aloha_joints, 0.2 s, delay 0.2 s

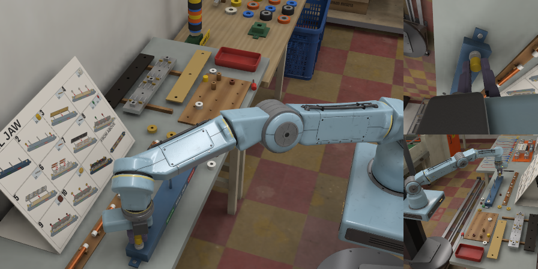R joints -36 70 17 32 -45 95 -104, 610 462 64, 0 0 -100, 86 50 0, 17. Torso joints 505. Base. Camera 238 1097 1003, 25 -71 -66, -94 -33 0
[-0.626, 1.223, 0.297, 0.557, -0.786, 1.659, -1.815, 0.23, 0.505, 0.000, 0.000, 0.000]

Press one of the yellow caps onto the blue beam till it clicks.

[-0.620, 1.229, 0.303, 0.585, -0.774, 1.615, -1.789, 0.13, 0.505, 0.000, 0.000, 0.000]
